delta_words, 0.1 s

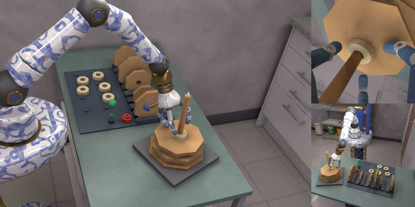R 186 949 1035, 37 89 -28, 17 23 96, 76, tips 0 -47 146, 39 22 146, -40 23 147. Base. Camera 1091, 7 63 77, 99 -11 0

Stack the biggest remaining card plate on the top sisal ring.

R left 22 up 16 away 18 tipaway 1 ccw 1 tipright 1 close 8t500505500i495497500m506496499 B500500500
